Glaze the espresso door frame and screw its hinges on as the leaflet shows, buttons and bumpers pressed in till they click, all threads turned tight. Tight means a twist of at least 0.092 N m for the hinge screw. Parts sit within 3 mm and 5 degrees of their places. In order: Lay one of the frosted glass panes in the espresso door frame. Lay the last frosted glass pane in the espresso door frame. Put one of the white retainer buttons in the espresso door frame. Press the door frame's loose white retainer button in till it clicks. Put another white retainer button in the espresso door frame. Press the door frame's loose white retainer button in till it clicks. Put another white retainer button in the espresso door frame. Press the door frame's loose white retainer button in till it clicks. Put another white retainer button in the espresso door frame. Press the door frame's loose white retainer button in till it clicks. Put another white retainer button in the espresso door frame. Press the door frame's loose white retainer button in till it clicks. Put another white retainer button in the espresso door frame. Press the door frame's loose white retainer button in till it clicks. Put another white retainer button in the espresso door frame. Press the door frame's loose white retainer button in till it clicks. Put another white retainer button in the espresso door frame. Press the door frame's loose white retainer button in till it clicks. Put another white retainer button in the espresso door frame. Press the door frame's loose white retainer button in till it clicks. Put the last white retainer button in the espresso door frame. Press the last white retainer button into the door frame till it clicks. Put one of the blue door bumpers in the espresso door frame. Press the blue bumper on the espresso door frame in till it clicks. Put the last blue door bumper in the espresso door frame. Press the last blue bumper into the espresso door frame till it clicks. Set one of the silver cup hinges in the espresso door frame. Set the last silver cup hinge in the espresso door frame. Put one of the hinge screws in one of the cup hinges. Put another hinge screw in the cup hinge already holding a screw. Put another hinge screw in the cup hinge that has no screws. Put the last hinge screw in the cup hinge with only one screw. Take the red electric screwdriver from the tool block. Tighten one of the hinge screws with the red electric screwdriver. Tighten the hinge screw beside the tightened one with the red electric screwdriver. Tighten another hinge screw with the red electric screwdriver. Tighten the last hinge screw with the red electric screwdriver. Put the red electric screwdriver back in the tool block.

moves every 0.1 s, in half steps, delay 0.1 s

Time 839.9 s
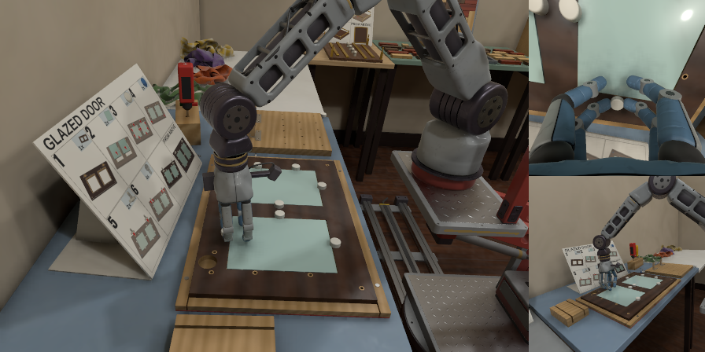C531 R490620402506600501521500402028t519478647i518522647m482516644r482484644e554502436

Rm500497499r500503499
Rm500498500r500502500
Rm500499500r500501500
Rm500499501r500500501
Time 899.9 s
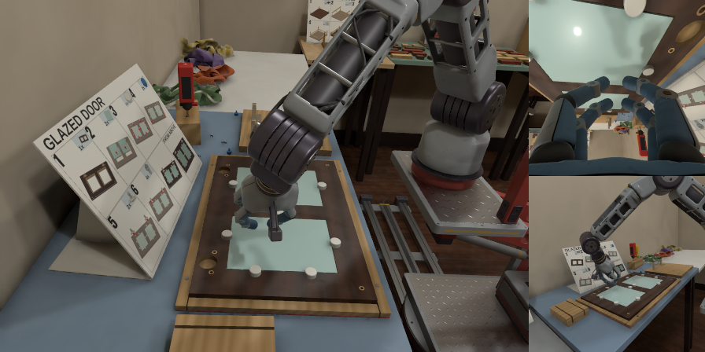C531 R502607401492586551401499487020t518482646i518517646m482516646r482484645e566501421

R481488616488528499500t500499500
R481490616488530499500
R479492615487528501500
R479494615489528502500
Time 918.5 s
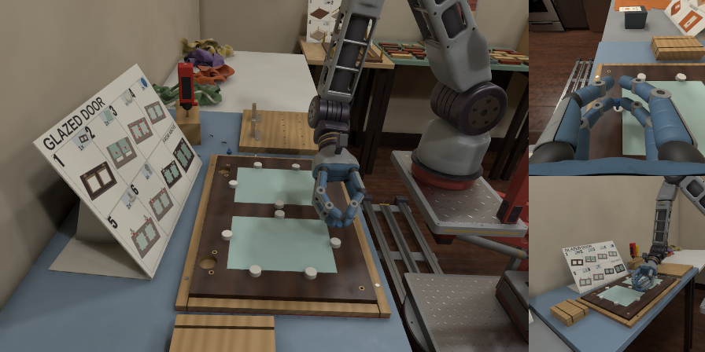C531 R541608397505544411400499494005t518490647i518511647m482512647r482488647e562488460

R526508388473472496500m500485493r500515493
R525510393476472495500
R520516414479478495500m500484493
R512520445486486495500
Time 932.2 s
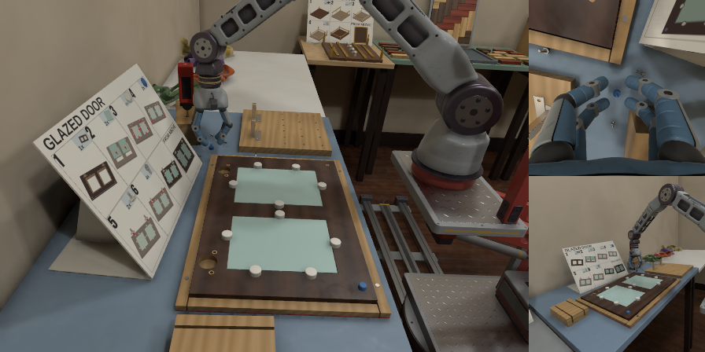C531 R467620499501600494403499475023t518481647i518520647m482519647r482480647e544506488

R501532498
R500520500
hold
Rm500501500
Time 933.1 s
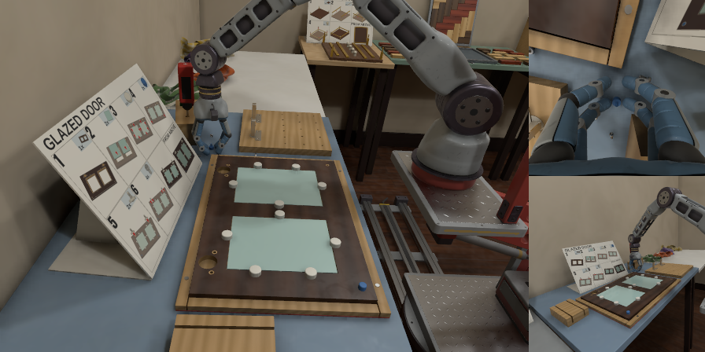C531 R467626499501600494403499474013t518486647i518515647m482516646r482484646e542509488

Rr500505500
Rm500496500
Rt500503499i500496498m500497499r500503499
Rt500500499i500500499m500496500r500504500
Rt500499500
Rt500499501i500502501m500495500r500505500
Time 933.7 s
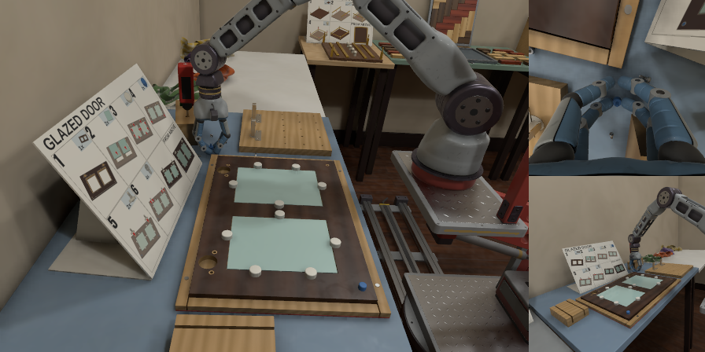C531 R467626499501600494403499474003t518490646i518509646m482514647r482486647e542509488

hold
Rm500494499r500506499
hold
R500500500m500494498r500507498
R500492500m500493498
R500486500r500508498
R500482500m500492497r500508497
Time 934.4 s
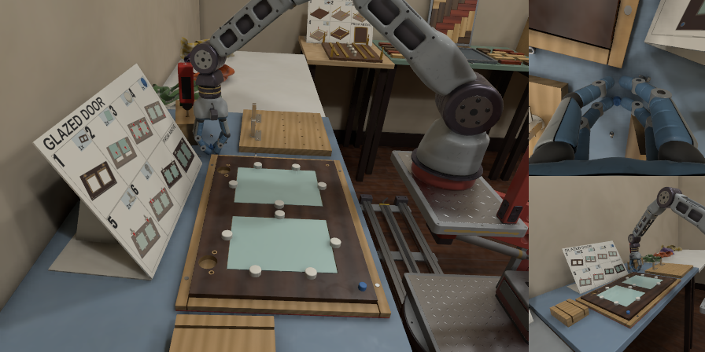C531 R467625499501600494403500474005t518490647i518511647m482513648r482487648e542508488

R500488500
Rm500491497r500509497
Rr500509497
Rm500490496r500509496
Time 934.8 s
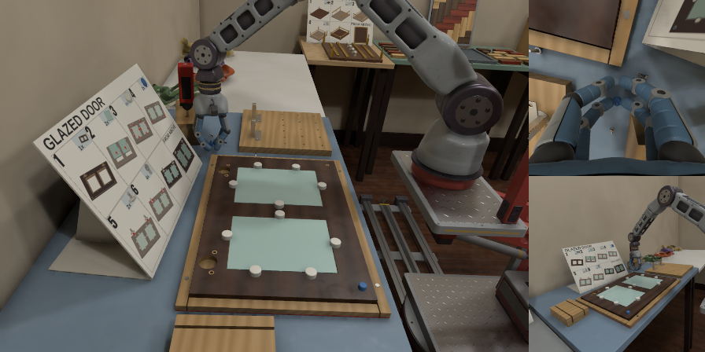C531 R467623499501600494403500474005t518490647i518511647m482513648r482487648e543507488

Rr500510496
hold
Rm500489496r500510496
R500498500r500511495
Rm500489495
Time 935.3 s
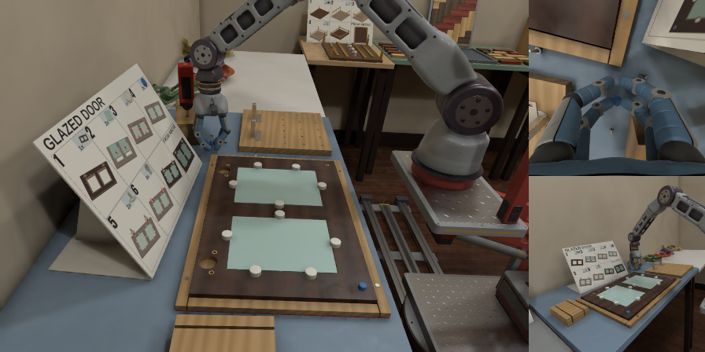C531 R467623499501600494403500474005t518490647i518511647m482513648r482487648e543507488

Rm500488495
Rr500512495
Rm500488495
R502492501496502499500m500487495
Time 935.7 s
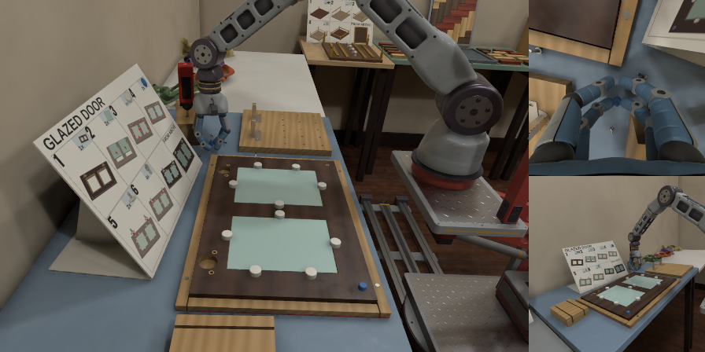C531 R467623499501600494403500474005t518490647i518511647m482512647r482487647e543507488

R506474502490502497500m500487494r500513494
R519456508481504496500
R534448514470506493500m500486494r500514494
R549452520464508492500
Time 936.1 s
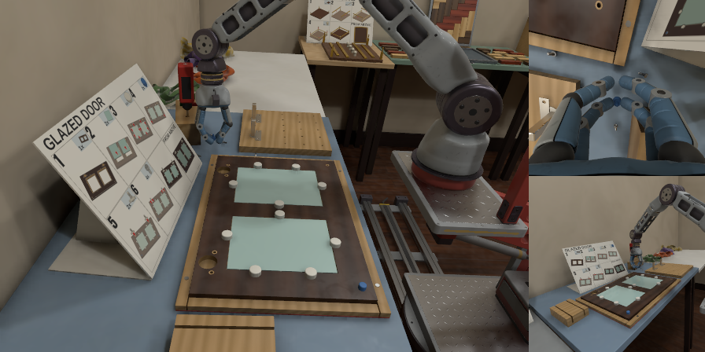C531 R470616500503599484403499476005t518490647i518511647m482512647r482488647e545505490

R560462523463508490500
R563468525460506491500r500515494
R566476525460506491500m500485494
R566482525461508492500
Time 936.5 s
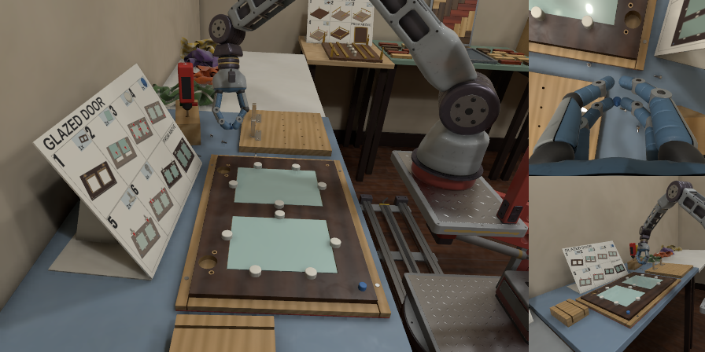C531 R482609504507591458402499481005t518490647i518511647m482512647r482488647e551501499

R569486524461508492500r500516494
R567490526460508494500m500484493r500516493
R569492524460508494500
R569496524460508494500r500517493
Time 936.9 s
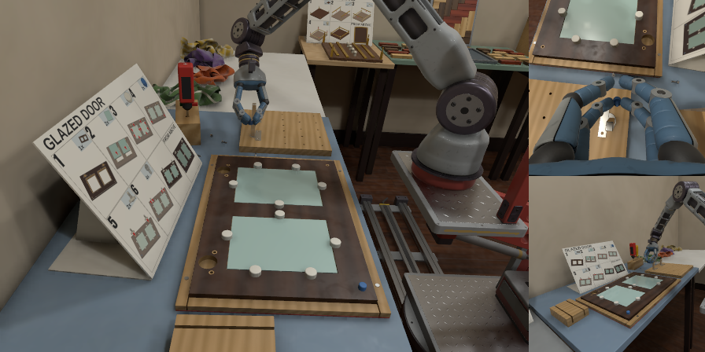C531 R496605508507576435401499488005t518490647i518511647m482512647r482488647e556501509

R569502524460506494500m500483493
R569506524459506495500
R570508523461506497500
R570514523461508497500r500518493
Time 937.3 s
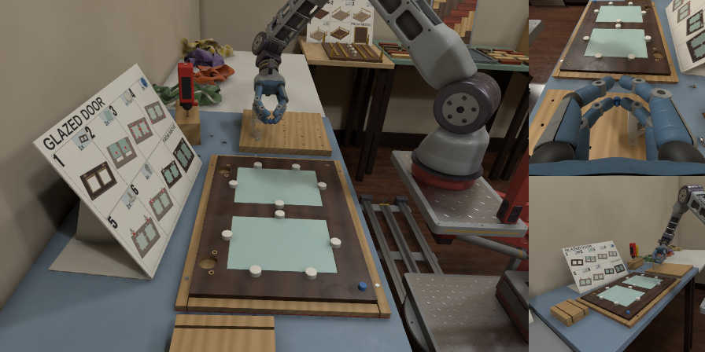C531 R510605512505554416400499493005t518490647i518511647m482512647r482488647e560505521

R568520522461508497500m500482493
R563532523461506497500m500482492r500518492
R555544520462506498500r500518492
R540548513470506498500m500481492
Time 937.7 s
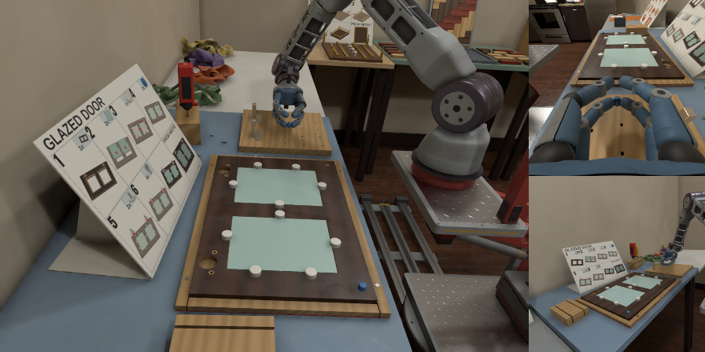C531 R524610516502529404400499498005t518490647i518511647m482512647r482488647e562514534

R521542505481504499500r500519492
R507528500m500481491r500519491
R500514500497500500500m500480491
hold
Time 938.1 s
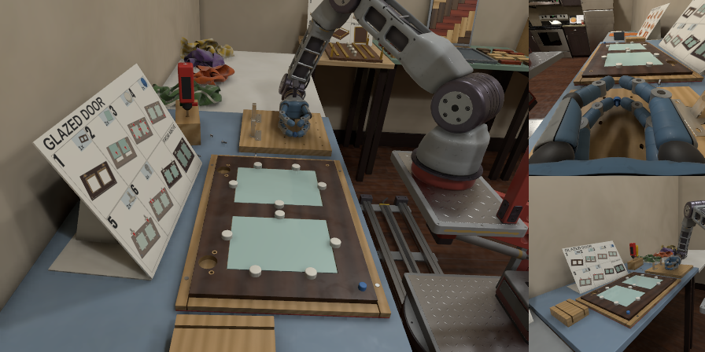C531 R528617517499518402400500501005t518490647i518511647m482512647r482488647e561525542

R500500500r500520491
hold
R500502500m500479491
R499506502503498500500m500479490r500520490
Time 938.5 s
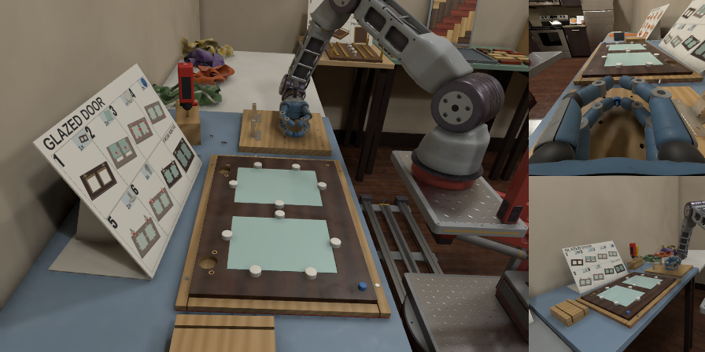C531 R528617517499517401400499501005t518490647i518511647m482512647r482488647e561526542

R499508502
R500508500m500478490r500521490
R500506500
R500504500r500521490
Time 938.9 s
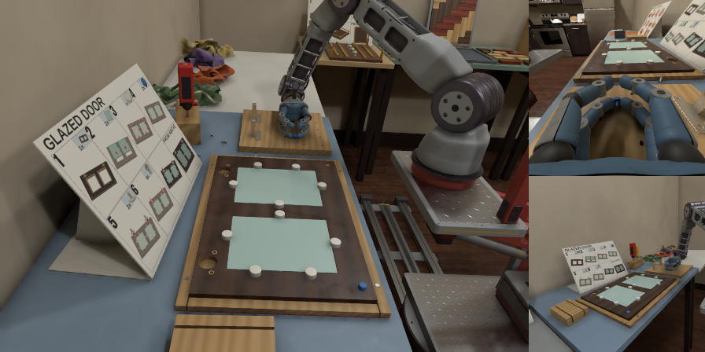C531 R528618518500518402400500500005t518490647i518511647m482512647r482488647e561526543

Rt500497499i500502500m500481490r500518490
Rt500493500i500506500m500485491r500514491
Rt500492500i500508500m500488491r500511492
Rt500494500m500489492r500510492
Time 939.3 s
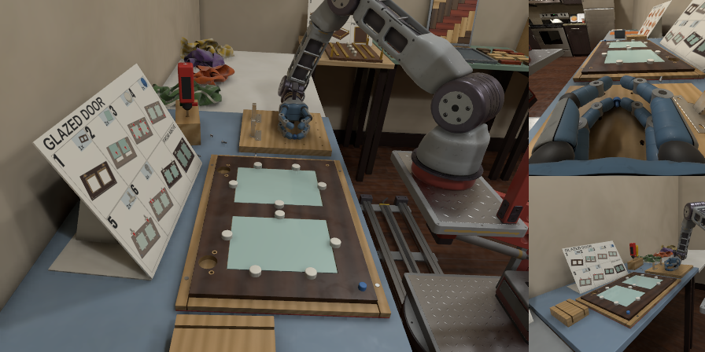C531 R528619518500518402400500500013t518485647i518514647m482512646r482488646e560527543

Rm500491494r500509494
Rm500492495r500508495
Rm500493497r500507497
Rm500494498r500506498
Rm500496499r500505499
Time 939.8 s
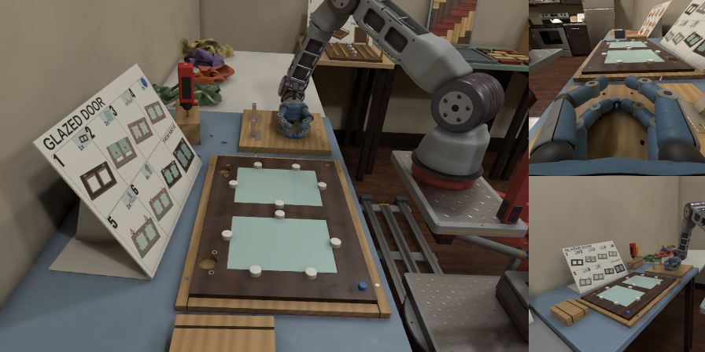C531 R528619518500518402400500500022t518481647i518519647m482512643r482487643e560527543

Rm500497499r500504499
Rm500498500r500503500
Rm500499500r500502500
Rm500500501r500501501
Rm500500501r500500501
Rm500501501r500499501
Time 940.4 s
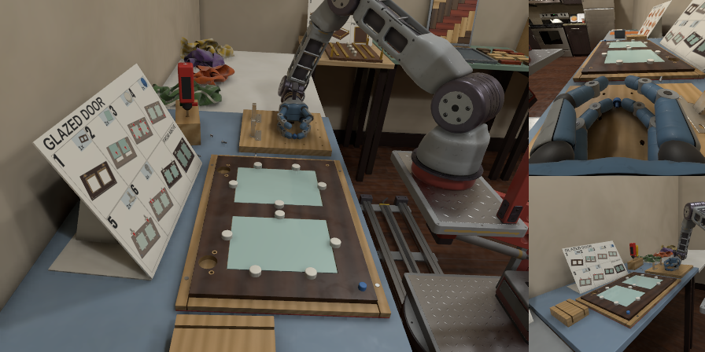C531 R528619518500518402400500500022t518481647i518519647m482514644r482486645e560527543

Rt500498500i500502500m500504501r500496501
Rt500496500i500504500m500507501r500493501
Rm500508501r500492501
hold
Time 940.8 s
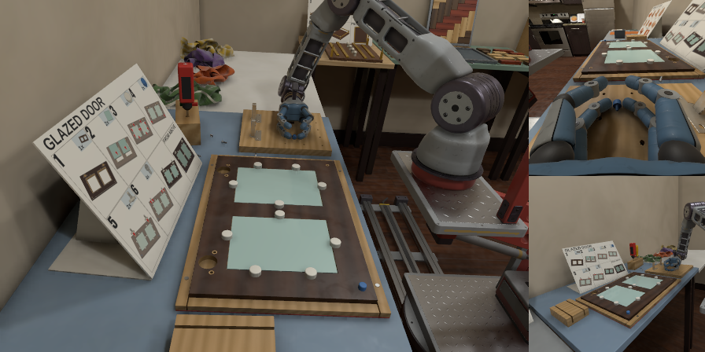C531 R528619518500518402400500500025t518479647i518521647m482517646r482483646e560527543

hold
hold
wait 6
R500488500503500500500t500503500i500497500m500498500r500502500
R501478498509500501500t500502500i500497499
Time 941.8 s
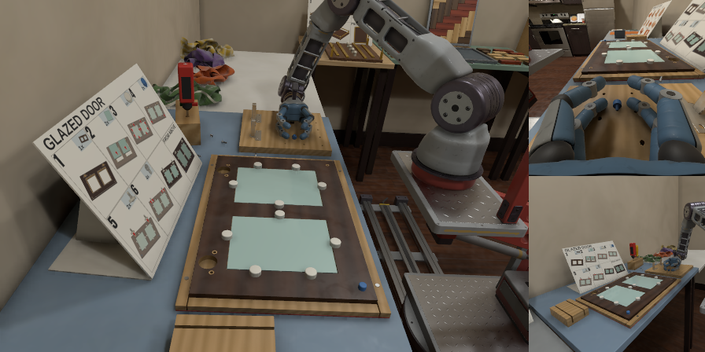C531 R528619518500518402400500500030t518477647i518523647m482523646r482477647e560527543

R500478497522498501500t500505498i500491497m500493498r500508498
R499488494532498500500t500501500i500498500m500498500r500502500
R500492493539500501500t500502499i500497499m500497499r500503499
R500494493539500501500t500504499i500495499m500495499r500504499
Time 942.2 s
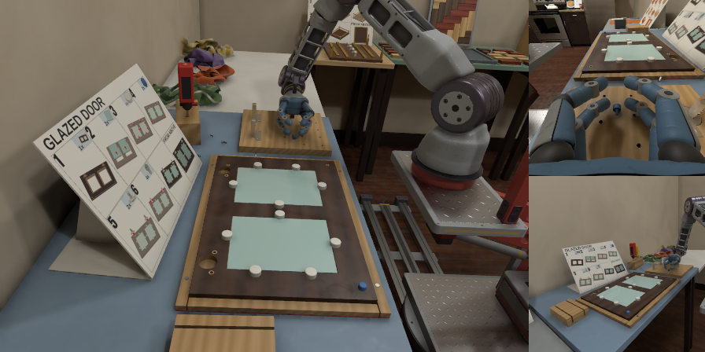C531 R528616517501531405400500499020t518481646i518517645m482518645r482482646e563518538

R500494493539498501500t500499500i500500501m500500501r500500501
R500494493539498501500t500499501i500503501m500502501r500498501
R500494493540500502500
R500494493542500500500t500499501
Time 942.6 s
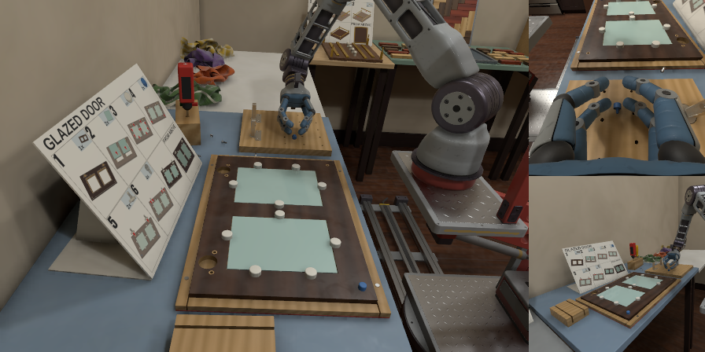C531 R528615516501556417400499499019t518481646i518517646m482517646r482483646e567504528

R500494493542500500500
R499494492539498501500
R499496492539498501500
R499496492540498502500
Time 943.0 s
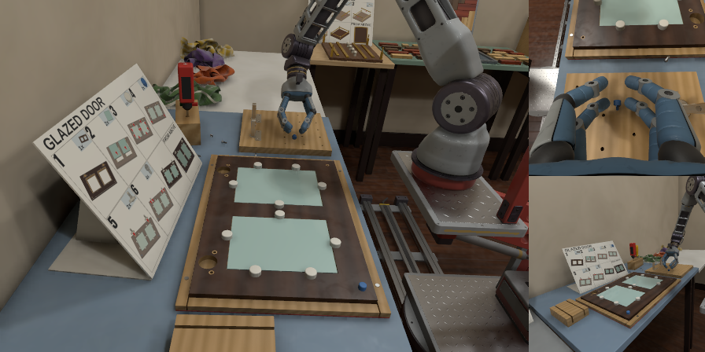C531 R528615515500577436400499499023t518480647i518519646m482519646r482481646e572493516

R501496491540500502500
R501496491539500501500
R501496491539500501500
R500496490540498502500
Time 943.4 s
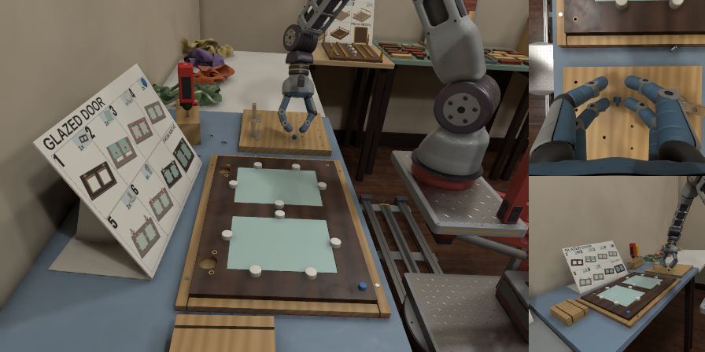C531 R528614514500592460400499498023t518480647i518519646m482519646r482481646e577484504

R501498491539498501500
R501498491536500501500
R499500494526500501500
R498502496516500502500
